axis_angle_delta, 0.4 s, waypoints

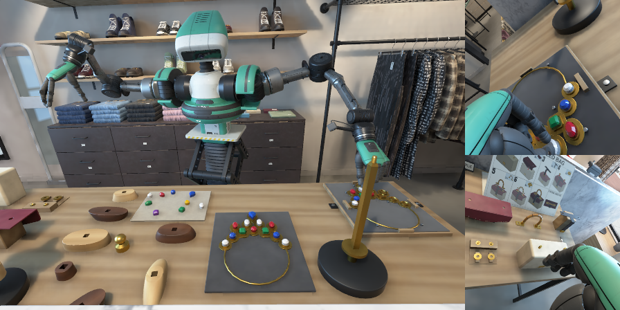R 449 -390 312, 0 0 -100, 94 -34 0, 96, tips 15 -12 123, 21 106 124, 4 106 125, -13 107 122, -28 104 102. L 334 645 47, 1 -1 -100, -93 -36 0, 0, tips 15 -38 124, 16 -55 125, 6 -44 74, -10 -40 65, -22 -39 59. Base. Camera 1066 451 421, -88 -29 -38, -30 95 -3

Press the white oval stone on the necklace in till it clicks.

right position: 0.0 0.0 0.0
left position: -0.2 0.1 -1.7; rotation: 0.02 -0.05 1.00 2.0; thumb: 0.0 0.1 0.0; index: 0.0 -0.1 0.0; middle: 0.0 0.0 0.1; ring: 0.0 0.0 0.1; little: 0.0 -0.1 0.0
base: 0.0 0.0 0.0
